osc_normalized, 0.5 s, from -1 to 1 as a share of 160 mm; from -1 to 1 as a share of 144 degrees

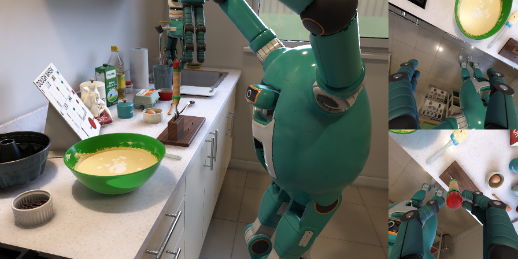R 409 -144 296, 1 -1 -100, 47 -88 1, 32, tips 0 -25 145, 12 24 146, -12 24 147. L 424 278 400, 0 1 -100, 0 -100 -1, 126, tips 0 75 145, 12 -74 147, -12 -74 147. Base. Camera 522 978 497, -15 -92 -37, -99 15 2

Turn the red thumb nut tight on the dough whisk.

[-0.004, -0.012, -0.002, -0.004, 0.001, 0.424, 0.44, 0.000, -0.008, 0.000, 0.000, 0.007, 0.001, 0.000, 0.000, 0.000, 0.000, 0.000, 0.000, 0.000, 0.000, 0.000, -1.00, 0.000, 0.000, 0.000, 0.000, 0.000, 0.000, 0.000, 0.000, 0.000, 0.000, 0.000, 0.000]
